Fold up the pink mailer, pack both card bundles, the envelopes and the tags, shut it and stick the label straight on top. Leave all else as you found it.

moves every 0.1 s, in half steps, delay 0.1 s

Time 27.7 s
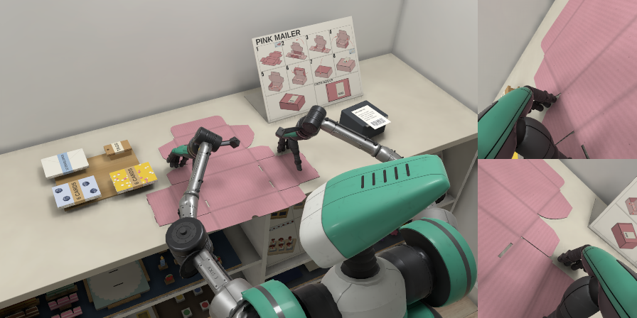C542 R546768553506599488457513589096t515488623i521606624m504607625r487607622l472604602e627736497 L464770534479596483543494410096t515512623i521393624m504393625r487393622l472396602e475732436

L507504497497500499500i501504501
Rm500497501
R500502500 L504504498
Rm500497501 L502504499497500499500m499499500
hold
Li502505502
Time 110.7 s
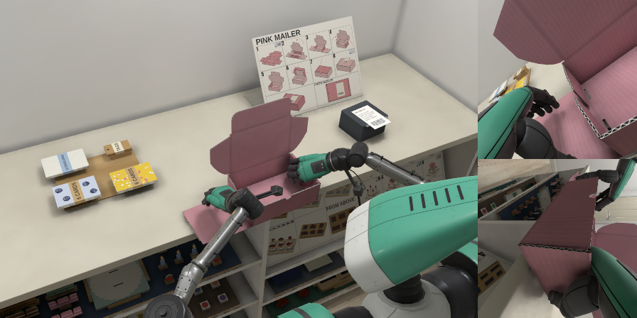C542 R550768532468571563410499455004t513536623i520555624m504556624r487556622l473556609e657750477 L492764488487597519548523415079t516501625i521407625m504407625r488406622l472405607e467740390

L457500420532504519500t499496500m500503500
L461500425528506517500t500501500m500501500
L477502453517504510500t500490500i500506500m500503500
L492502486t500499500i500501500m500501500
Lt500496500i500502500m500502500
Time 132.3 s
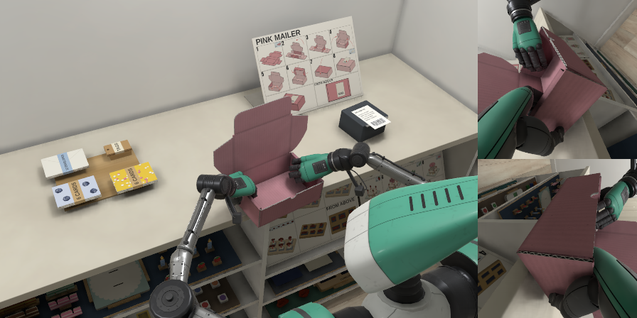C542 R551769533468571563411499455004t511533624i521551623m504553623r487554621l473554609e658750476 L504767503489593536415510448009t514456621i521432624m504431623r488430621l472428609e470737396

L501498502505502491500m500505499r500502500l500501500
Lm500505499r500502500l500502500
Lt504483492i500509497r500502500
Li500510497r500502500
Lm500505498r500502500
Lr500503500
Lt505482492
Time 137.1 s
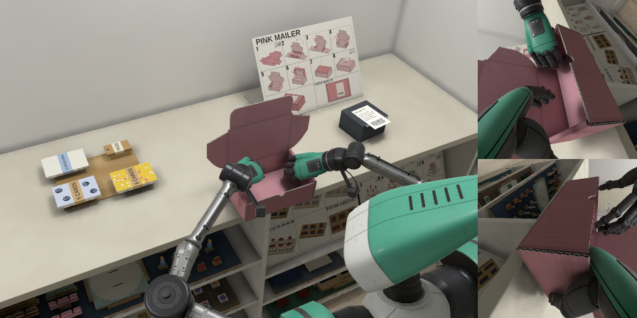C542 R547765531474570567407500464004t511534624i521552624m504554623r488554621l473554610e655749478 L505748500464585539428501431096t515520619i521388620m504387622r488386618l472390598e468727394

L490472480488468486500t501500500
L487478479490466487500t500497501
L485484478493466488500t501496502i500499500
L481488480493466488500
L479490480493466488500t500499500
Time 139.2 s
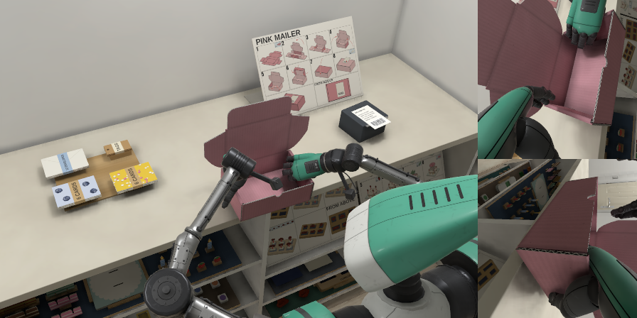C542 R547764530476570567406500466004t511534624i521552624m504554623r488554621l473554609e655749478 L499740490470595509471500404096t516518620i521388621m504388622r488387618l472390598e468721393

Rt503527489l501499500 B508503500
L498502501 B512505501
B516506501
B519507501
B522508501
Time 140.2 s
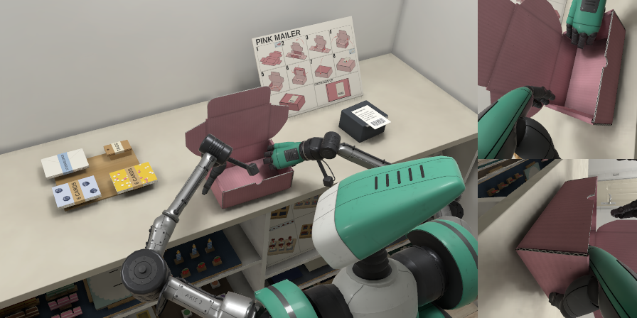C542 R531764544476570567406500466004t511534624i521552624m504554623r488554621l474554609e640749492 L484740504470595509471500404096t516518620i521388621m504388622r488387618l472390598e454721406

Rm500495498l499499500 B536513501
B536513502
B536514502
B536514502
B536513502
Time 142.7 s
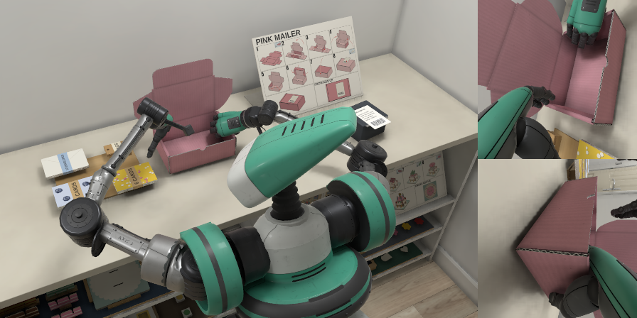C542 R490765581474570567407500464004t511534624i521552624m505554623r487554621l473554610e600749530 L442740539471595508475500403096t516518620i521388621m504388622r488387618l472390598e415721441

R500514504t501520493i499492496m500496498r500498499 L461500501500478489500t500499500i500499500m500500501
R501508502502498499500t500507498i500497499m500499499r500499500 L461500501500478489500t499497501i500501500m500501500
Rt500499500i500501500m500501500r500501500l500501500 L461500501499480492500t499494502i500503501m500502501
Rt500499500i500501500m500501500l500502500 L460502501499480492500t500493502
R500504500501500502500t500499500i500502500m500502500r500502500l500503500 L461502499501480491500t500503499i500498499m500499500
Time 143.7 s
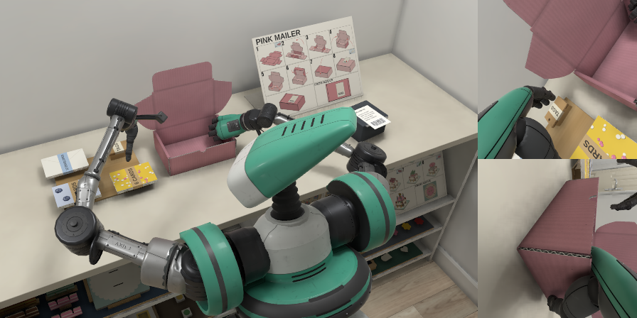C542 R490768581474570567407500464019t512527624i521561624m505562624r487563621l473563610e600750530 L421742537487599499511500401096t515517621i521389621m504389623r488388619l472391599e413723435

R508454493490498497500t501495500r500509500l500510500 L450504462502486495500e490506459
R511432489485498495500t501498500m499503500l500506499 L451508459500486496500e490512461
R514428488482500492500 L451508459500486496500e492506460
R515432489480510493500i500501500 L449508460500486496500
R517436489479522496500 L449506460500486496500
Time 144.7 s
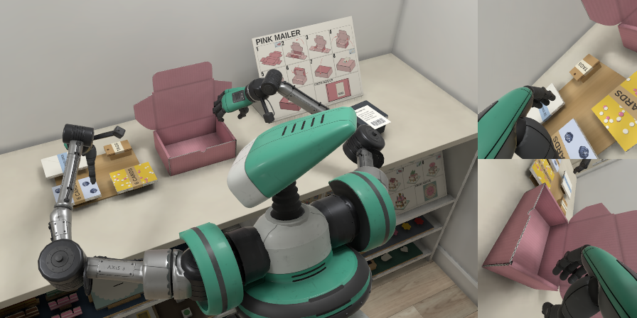C542 R499744576493588547401499487044t515517624i521576625m504576625r487577621l473579609e596736533 L395746516497600500535501406096t515517620i521389621m504389623r488388619l472391599e409726414

R576474506480528498500 L454506462500486496500
R554484504487518499500 L471504477
R520494501494506500500
L497500499
hold
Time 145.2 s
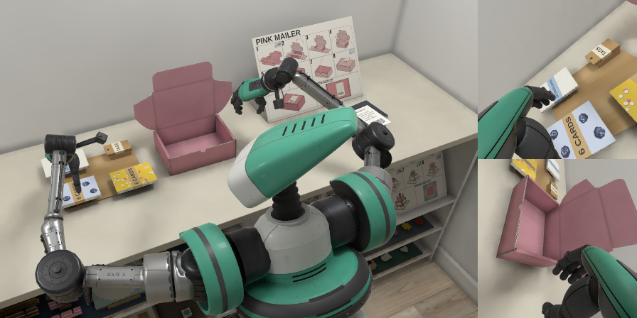C542 R512738576502594534400500507044t515517624i521576625m504576625r487577621l473579609e602733532 L386748509500600500543500410096t515517620i521389621m504389623r488388619l472391599e410726408

hold
L502498499
hold
L503498501
hold
hold
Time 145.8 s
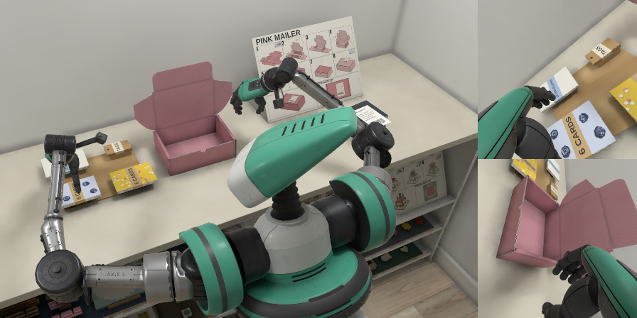C542 R512738576502594534400500506044t515517624i521576625m504576625r487577621l473579609e602733532 L386748509500600499543500410096t515517620i521389621m504389623r488388619l472391599e409726408

hold
L522522511
L540546523t500497502i500503502m500503502r500503502l500502502
L542556524t500496501i500502501m500501500
L531550518t500497501i500503501m500502501
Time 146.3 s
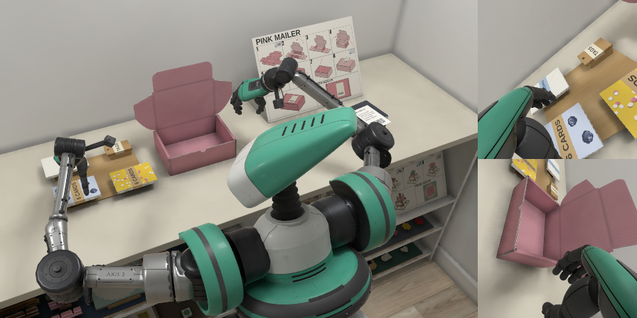C542 R512738576502594534400500506044t515517624i521576625m504576625r487577621l473579609e602733532 L391754512500600499543500410096t515516621i521390622m504390624r488389620l472392600e409728409

L519546510
L510542503t500501500
L504526500
hold
hold
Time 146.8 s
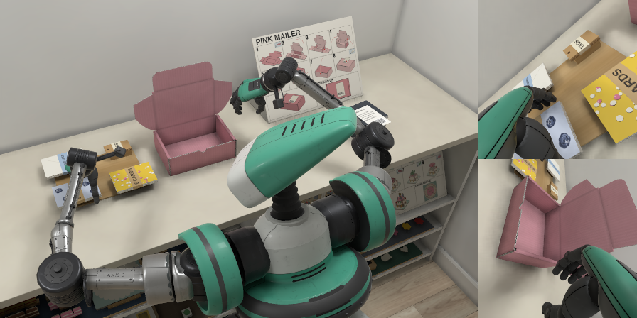C542 R512738576502594534400500506044t515517624i521576625m504576625r487577621l473579609e602733532 L395764514500600499543500410096t515514622i521392623m504391624r488391621l472395602e409730409

Lt500497501i500501501m500503501r500505501l500503502
Lt500492502i500506502m500508501r500511501l500507504
Lt500489502i500511502m500512501r500513500l500509505
Li500510501m500511500r500512500l500509504
Lt500493500i500509500m500512500r499510500l500505502
Lt500498500i500506500m500505500r499500500
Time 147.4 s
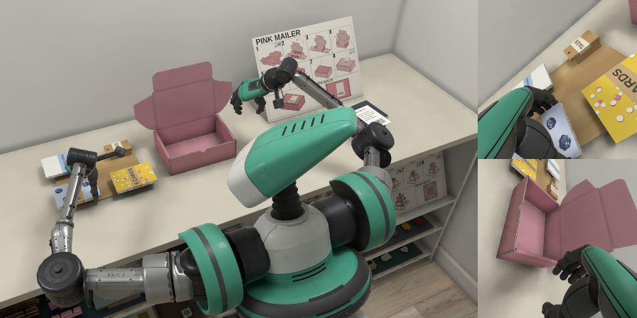C542 R512738576502594534400500506044t515517624i521576625m504576625r487577621l473579609e602733532 L395764514500600499543500410087t515505624i521403625m504403625r488404621l473404607e409730409

Li500507501m500499501r500498500l500503501
Lt499491501i500504501m500501500r500501500
Lt499485502i500506501m500504500r500502500l500503501
Lt500480502i500509501m500506500
L500496500i500510501m500505500r500503500
L500474500e500488500
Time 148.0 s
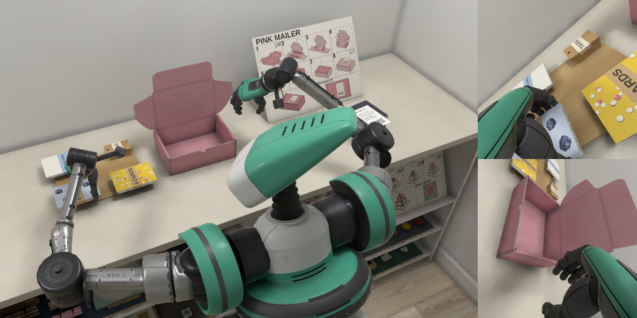C542 R512738576502594534400500506044t515517624i521576625m504576625r487577621l473579609e602733532 L395764514500600499543500410083t515504624i521406625m504405625r487405621l473410608e409730409

L500454500
L500462500
L502486499
hold
hold
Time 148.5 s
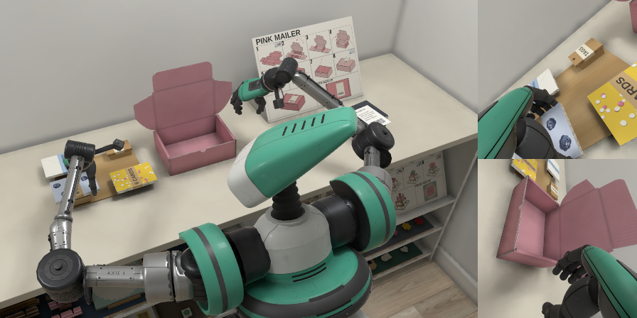C542 R512738576502594534400500506044t515517624i521576625m504576625r487577621l473579609e602733532 L395757514500600500543500410083t516503624i521405625m504405625r487405621l473410609e409728410

hold
hold
L531486528
L562474557
L579466572
L577466572e508484579
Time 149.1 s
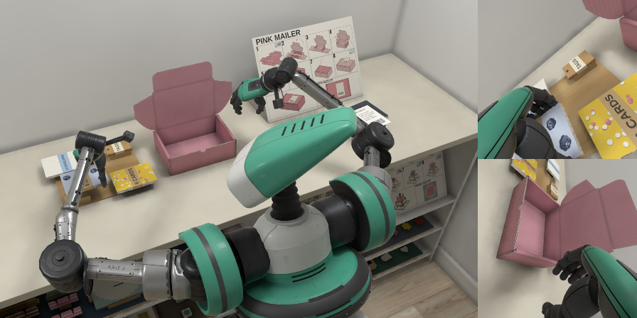C542 R512738576502594534400500506044t515517624i521576625m504576625r487577621l473579609e602733532 L403754522500600499543499410083t516503624i521406625m504405625r487405621l473410609e409728416

L576466570e514480581
L575468569e519482579
L578472565503502501500e523484577
L583476561e527484571
L588484557e531486570
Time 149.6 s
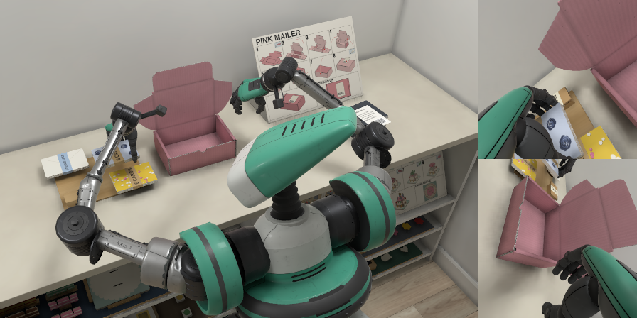C542 R512738576502594534400500506044t515517624i521576625m504576625r487577621l473579609e602733532 L423746540500600500543500410083t516503624i521406625m504405625r487405621l473410609e413723437

L593488553e534486568
L595500548e538488567
L596500549
L596500549
L593504548t499483501m500506500r501503501
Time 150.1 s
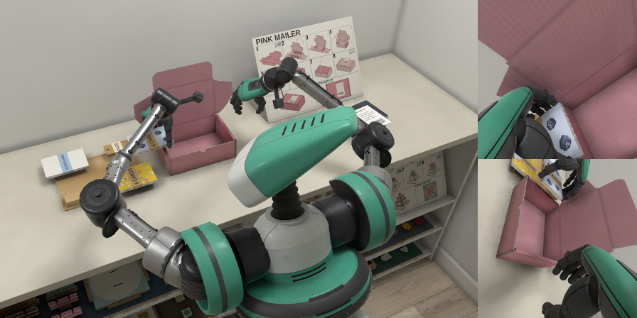C542 R512738576502594534400500506044t515517624i521576625m504576625r487577621l473579609e602733532 L448745554500600500543500410083t516503624i521406625m504405625r487405621l473410609e423720455

L585516543
L572532538
L547556526e523516525
Re503496501 L524574516r500502500e509526511
L507578506e499532503
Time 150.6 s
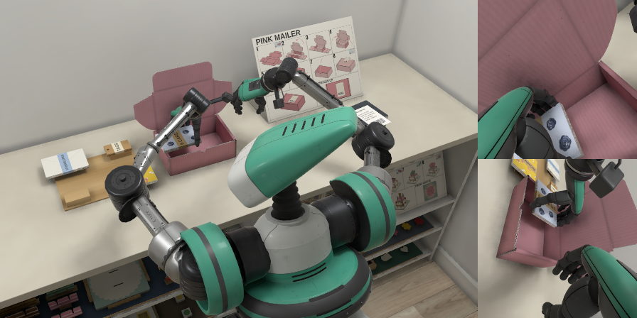C542 R512738576502594534400500506044t515517624i521576625m504576625r487577621l473579609e602733532 L466754564500600500543500410083t515504624i521406625m504405625r488405622l473410609e435721468

L501570502e495530498
L500558500m501504500l499504502
L500542500t499486501i500506500m501503500r500501500l499502501
L499518498t499495501i500502500m500501500r501500500l500501500
L498506496t499500500i500499500m499499500r500499500l501501500
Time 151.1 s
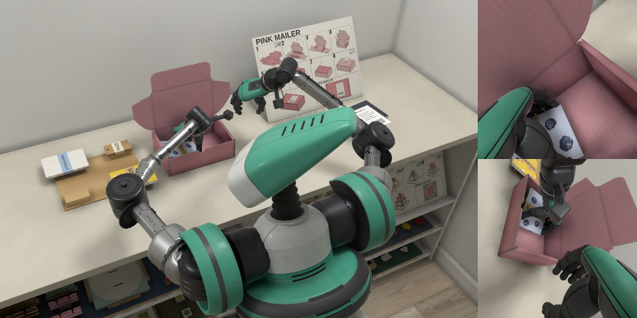C542 R512738576502594534400500506044t515517624i521576625m504576625r487577621l473579609e602733532 L467769565499600500542501409084t516505624i521406625m504406625r488406622l472407608e434728468

Lt499501500i500499500m499498500r500498500l501499500
Lt499501500i500498500m500497500r500497500l500498499
Lt500501500i500497500m500497500r500497500l500497499
Lt500503500i500493500m500493500r500494500l499494498
Li500497501m500490500r500493500l499491496
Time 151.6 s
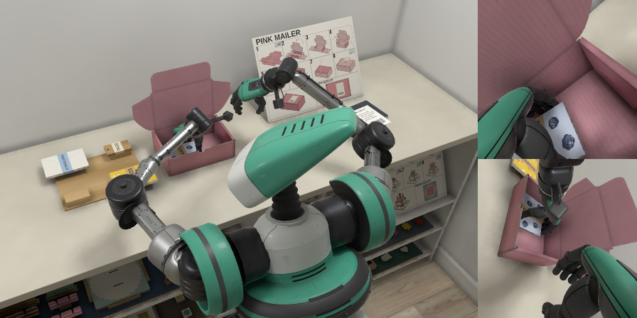C542 R512738576502594534400500506044t515517624i521576625m504576625r487577621l473579609e602733532 L467769565500600500543500409090t515508623i521403625m504403625r488403622l474404607e434729468

Li500498501m500491500
Lt500499501i500498500
L500492500m501497499l499498499
L500462500
L501426497l499500500
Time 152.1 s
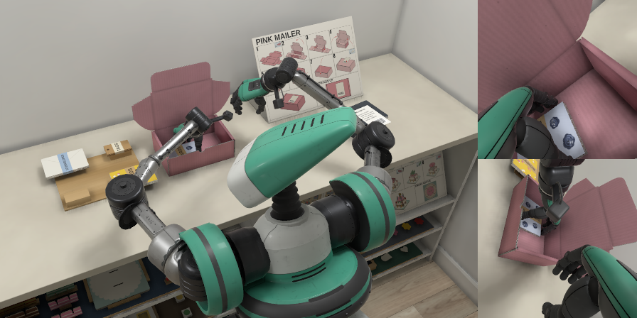C542 R512738576502594534400500506044t515517624i521576625m504576625r487577621l473579609e602733532 L466768564500600500543500410096t515510624i521397625m504394625r488397622l473397603e434729468

L494404490m501500500
L484406481t500503499i500497499m500499500r500496500l500498499e494456490
L465424467t500508496i500491496m499495498r500492497l500494496e476464473
L450448451e461480458
L434478438i500493496e449498443
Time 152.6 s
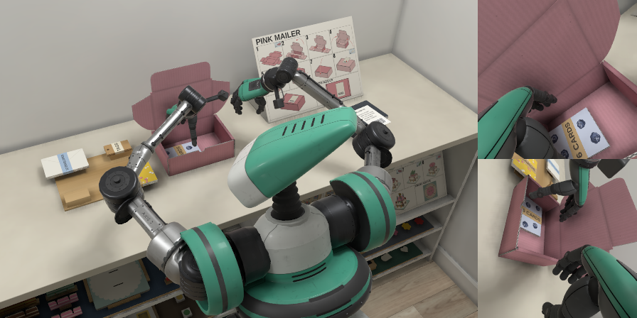C542 R512738576502594534400500506044t515517624i521576625m504576625r487577621l473579609e602733532 L462747559500600501543501410096t516514622i521393624m504390624r488391620l472394601e432720466

L424494430t501502499l499496498
L420506425497498499500t500501500
L420508425
L420506427
L420506427e462508412
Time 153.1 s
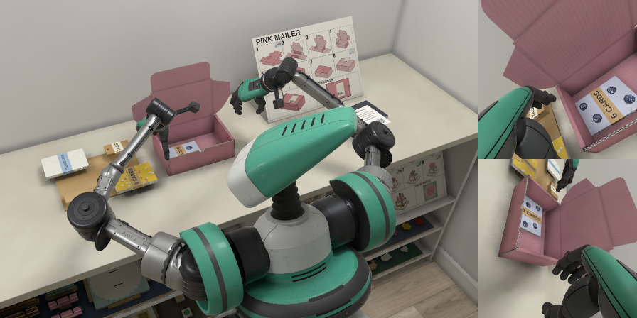C542 R512738576502594534400500506044t515517624i521576625m504576625r487577621l473579609e602733532 L441746541500600500543500410096t516517620i521391623m504388623r488389619l472391599e418722446

L420504427500498500500e469504407
L426506431
L454502456
L484502483
hold
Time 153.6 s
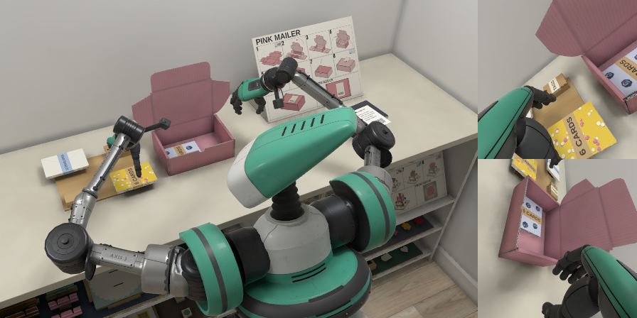C542 R512738576502594534400500506044t515517624i521576625m504576625r487577621l473579609e602733532 L425747525500600501544501410096t515517620i521391623m504388623r488389619l472391599e410724425

hold
hold
hold
L497500499
L497500499
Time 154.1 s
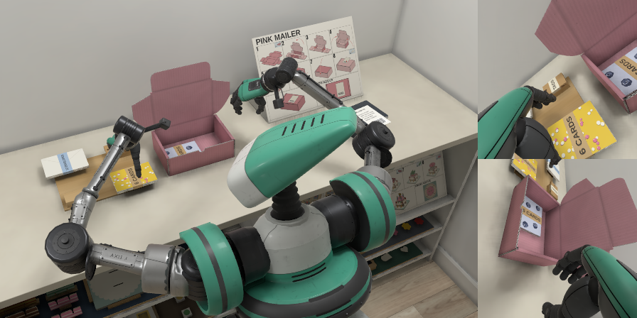C542 R512738576502594534400500506044t515517624i521576625m504576625r487577621l473579609e602733532 L425748525500600500544500410096t515517620i521391623m504388623r488389619l472391599e410724425

hold
hold
L520492537t500495503i500505502m500506503r500504503l500504503
L537486576
L553486593500502500500t500494503m500506502r500505502l501505503
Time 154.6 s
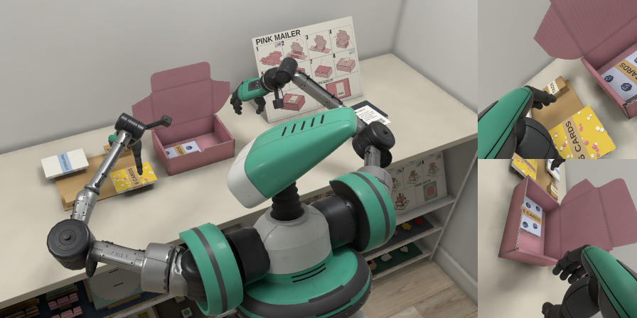C542 R512738576502594534400500506044t515517624i521576625m504576625r487577621l473579609e602733532 L427747530500600500544500410096t515516622i521394624m504391624r488390621l471393600e411724428

L559488586t500495502i500502501m500501500r500504500
L568490576t500492503i500504502m500501500l500502501e540480583
L575494567501500502500t499500500i500501500
L583498561t500501499i500498499m500501500l500501501
L587504555t500503499
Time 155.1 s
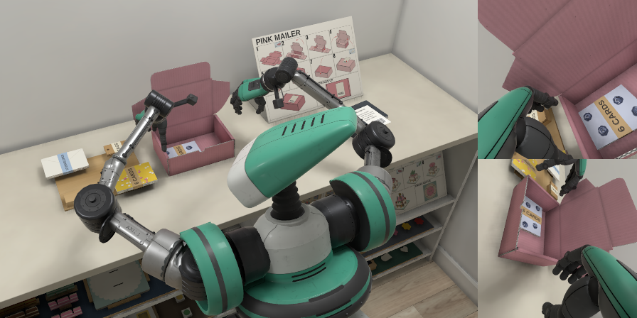C542 R512738576502594534400500506044t515517624i521576625m504576625r487577621l473579609e602733532 L444745551500600499544499410096t515508624i521400626m504395625r488395621l472397603e421720451

L573522546l500500501
L552544533
L528566517e507522512
L511576506
L503574501
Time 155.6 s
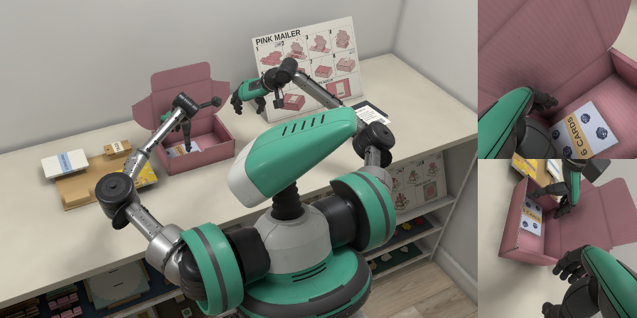C542 R512738576502594534400500506044t515517624i521576625m504576625r487577621l473579609e602733532 L458756560500600499543500410096t515510623i521400626m504395625r488395621l472398604e430723464

L502562499
L501548497
L499534498
L500518500
hold
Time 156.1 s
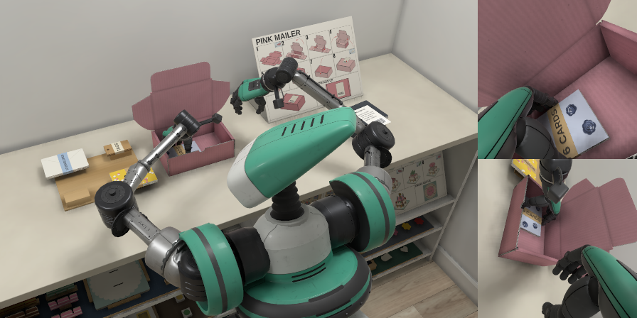C542 R512738576502594534400500506044t515517624i521576625m504576625r487577621l473579609e602733532 L458769560500600500544500410096t515510623i521399626m504395625r488395621l472398604e428730463

hold
Lt500494501m500503500r500504500l500503501
Lt500488501m500509500r500509500l500507503
Lt500486500i501497499m500513500r500513500l500510504
Lt499494500m500513500r500511500
Lt499498501i500499500m500499501r500501501l499494498
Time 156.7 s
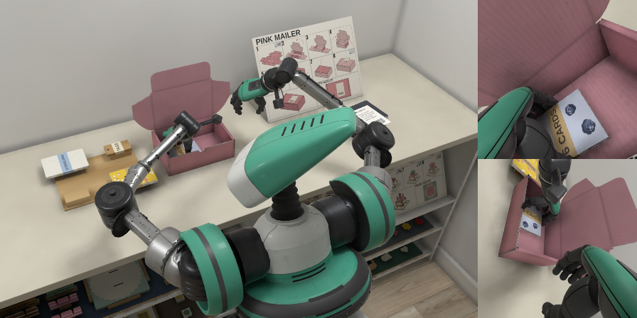C542 R512738576502594534400500506044t515517624i521576625m504576625r487577621l473579609e602733532 L458769560500600500543500410086t516502624i521399626m504402625r488403621l473411609e428730463

Lt498491502i500502501m501499501
Lt499483502i500505501m501499501
Lm501501500r500502500
Lm500503500
L506496504
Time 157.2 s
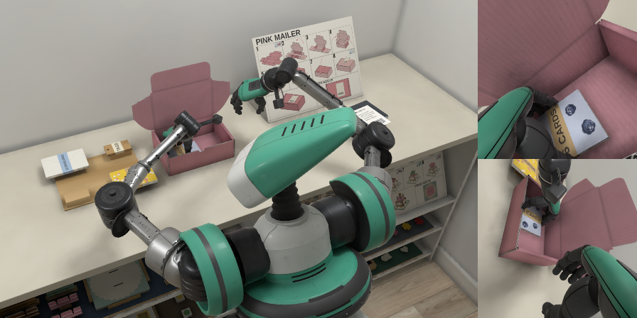C542 R512738576502594534400500506044t515517624i521576625m504576625r487577621l473579609e602733532 L458769560500600500544500410085t515501625i521401626m504401625r488402622l472404607e428730463

L516492508
L528492515r500503500
L531496518
L528502517e521494520
L522508512t500489501i500502501m500502500l500499500
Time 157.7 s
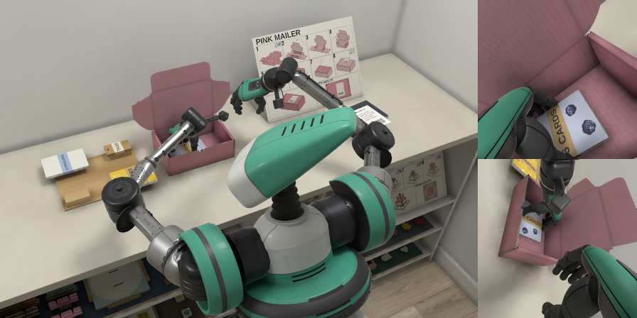C542 R512738576502594534400500506044t515517624i521576625m504576625r487577621l473579609e602733532 L464769563500600499544500410084t515501625i521401626m504402625r488402621l472404607e432729466

Lt500496500i500501500m500501500r500501500
L504502500t500501500i500499500m500499500r500499500
Lt500501500i500499500m500498500r500498500l500499500
Lt500501500i500497499m500497500r500497500l500498499
Lt500502500i500497499m500497500r500497500l500498499
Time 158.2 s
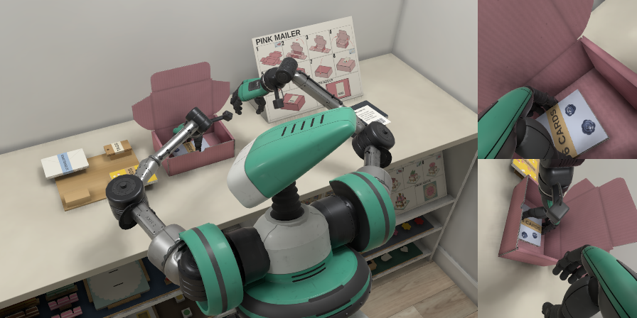C542 R512738576502594534400500506044t515517624i521576625m504576625r487577621l473579609e602733532 L466769564500600500544500410088t515503625i521400626m504401625r487401621l472402606e434729468

Li500497499m500497500
Lm500497500
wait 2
Li500501500m500498500
hold
Li500501500
hold
L500496500
L499464498t500499501
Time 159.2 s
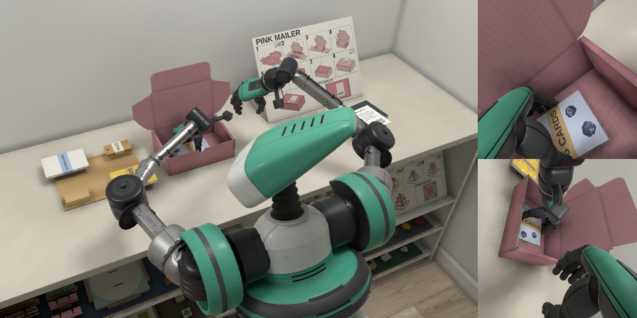C542 R512738576502594534400500506044t515517624i521576625m504576625r487577621l473579609e602733532 L466769564500600500544500410091t515505625i521402627m504397625r487399621l473402606e434729468

L498426496i501497499
L492404490t500501500r500498500l500498499
L483408479t500505499i500493498m500498500r500495500l499494497e490458487
L464426465t500511496i500484495m500493498r500490498l499489493e475464471
L448446452t500511495i500484494m500493497
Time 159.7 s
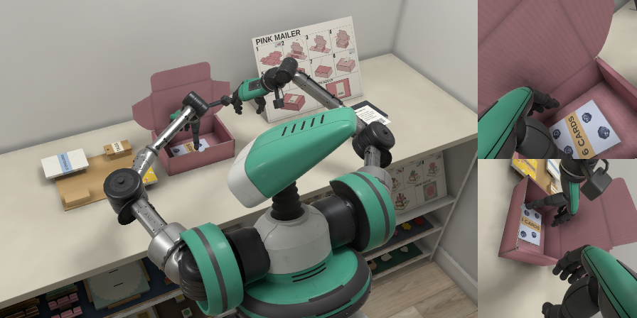C542 R512738576502594534400500506044t515517624i521576625m504576625r487577621l473579609e602733532 L464752562500600500544500410092t515507625i521403627m504396625r487396621l472400604e433722467

L432474439
L426496429l500498499
L420506425t500501500
L420506425l499498498e447512413
L421508424l499498498e456510412
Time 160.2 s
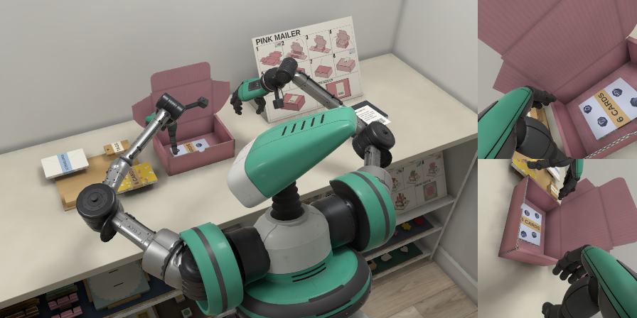C542 R512738576502594534400500506044t515517624i521576625m504576625r487577621l473579609e602733532 L447746546500600500544500410096t515518621i521391623m503389622r487388619l472393600e420722451

L422506426t500500499l499497498e464510411
L422504426l500498499e471506408
L428506430500498500500l500498498
L456504455
L482502483
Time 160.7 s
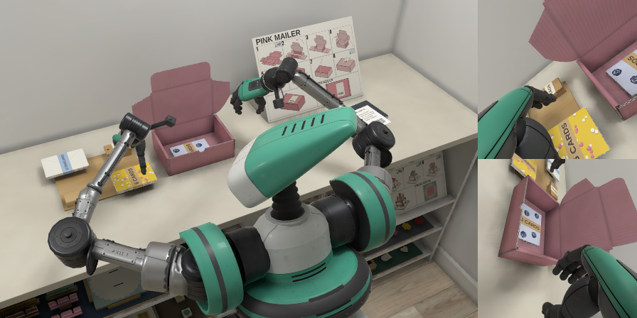C542 R512738576502594534400500506044t515517624i521576625m504576625r487577621l473579609e602733532 L427748527500600501544501410096t515517620i521391623m503389622r487388619l472392600e411724427

hold
hold
hold
hold
L498526501
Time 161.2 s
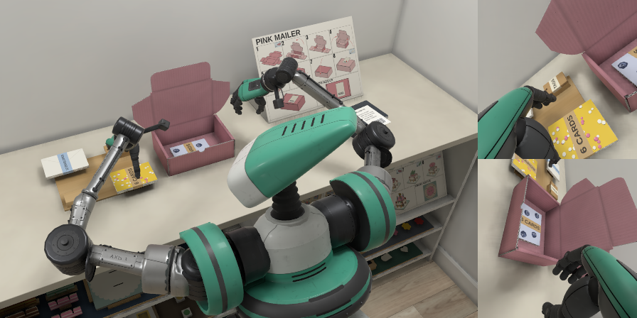C542 R512738576502594534400500506044t515517624i521576625m504576625r487577621l473579609e602733532 L424748524500600500544500410096t515517620i521391623m503389622r487388619l472391599e410725424

L497554503t500498501i500501500m501502501r500503501l500503502
L495560504i500502501m501500500
L496550502t500494502i500504501m500501500
L500542500t500499501i500498499m500499500
L502536499t500497501i500501500m500501501
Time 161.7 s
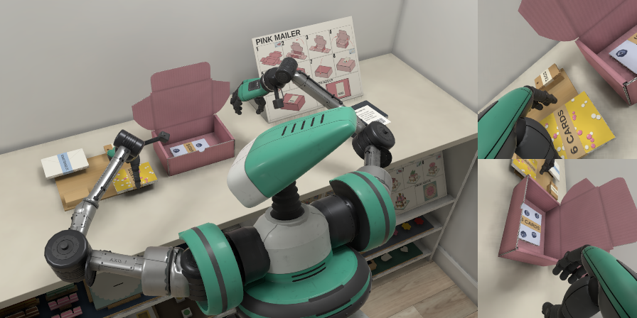C542 R512738576502594534400500506044t515517624i521576625m504576625r487577621l473579609e602733532 L423760525500600500544500410096t515513622i521396625m504390623r487391620l472394600e410728423

L500522500t500501500i500497499m500502502
Lt500501500
hold
Lt500499501i500502501m500503501r500502501l500501502
Lt500493503i500507502m500508501r500508501l500505504
Lt500488503i500512502m500512501r500511501l500508505
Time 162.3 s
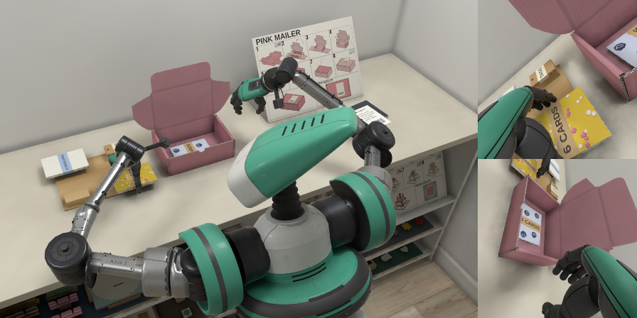C542 R512738576502594534400500506044t515517624i521576625m504576625r487577621l473579609e602733532 L423764525500600500544500410096t515514622i521393624m504392625r487391620l472394601e410730422

Lt500489501m500512500r500511501l500507504
Lt500489500i500510500m500512500r500512500l500505503
Lt500499500i500500501m500499500r500505500l500505502
Lt500492502i500501501m500498500r500501500
Lt499485503i500504501m500499500r500501500
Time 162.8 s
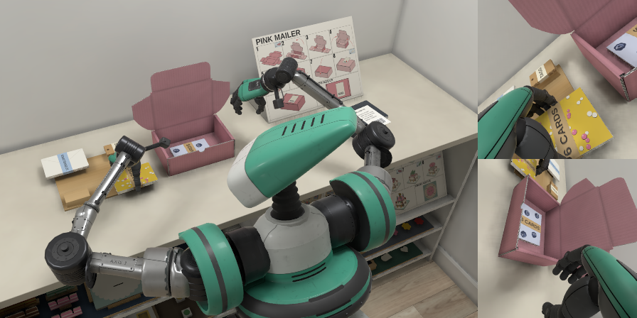C542 R512738576502594534400500506044t515517624i521576625m504576625r487577621l473579609e602733532 L423764525500600500544500410085t516505624i521405626m504405626r487406621l473405607e410730422

L499494498i500507501m500503500r500503500
L499474498t500487502i500508501m500504500
L502454499l499497499
L503464501r501505501
L500484500
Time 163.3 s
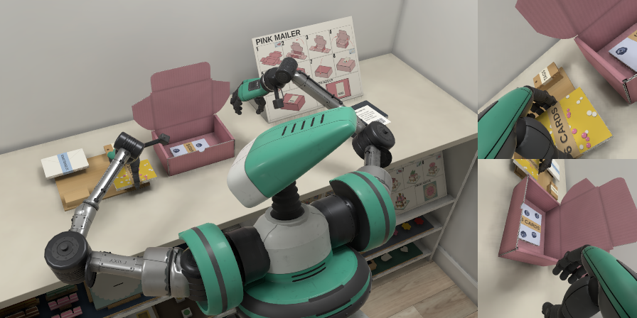C542 R512738576502594534400500506044t515517624i521576625m504576625r487577621l473579609e602733532 L423759525500600500544500410084t516503625i521404626m504404625r487404621l473409609e410729423

hold
Lr500503500
L504496505
L519476536e507486545
L536458567e517478579
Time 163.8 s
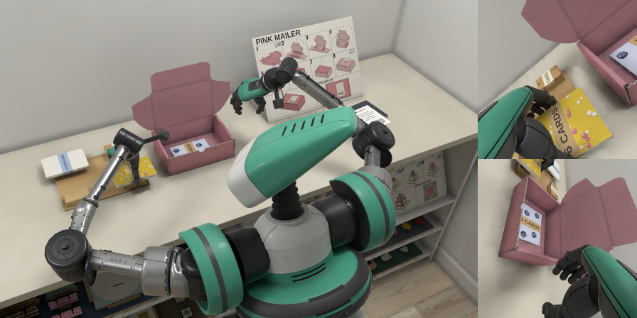C542 R512738576502594534400500506044t515517624i521576625m504576625r487577621l473579609e602733532 L424757526500600500544500410084t516503625i521404626m504404625r487404621l472407608e410728424

L549452584e527476593
L557456581
L564464573500502500500
L573476567
L583486561
